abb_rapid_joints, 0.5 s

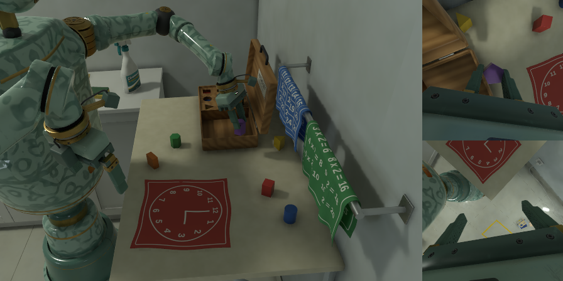R joints 120 68 -90 134 150 -110 33, 320 -236 351, 6 17 -98, 94 -34 0, 110. L joints 88 57 -99 99 94 -68 45, 532 294 137, 32 -12 -94, -34 -94 1, 35. Torso joints 401. Base. Camera 642 -684 805, -17 78 -60, 98 19 -4
T_ROB_R: MoveAbsJ [119.8,68.3,-89.8,133.7,149.7,-109.9,33.3], vmax, fine, tool0;
T_ROB_R: g_MoveTo 110.0;
T_ROB_L: MoveAbsJ [87.7,56.9,-98.9,98.8,93.6,-67.8,45.3], vmax, fine, tool0;
T_ROB_L: g_MoveTo 35.1;
Set_torso [400.6];
Set_base [0.0,0.0,0.0];

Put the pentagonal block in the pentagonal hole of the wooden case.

T_ROB_R: MoveAbsJ [120.0,68.3,-89.8,133.7,149.9,-110.1,33.4], vmax, fine, tool0;
T_ROB_L: MoveAbsJ [88.3,69.4,-100.1,97.6,98.1,-65.0,33.8], vmax, fine, tool0;
T_ROB_L: g_MoveTo 29.5;
Set_torso [399.6];
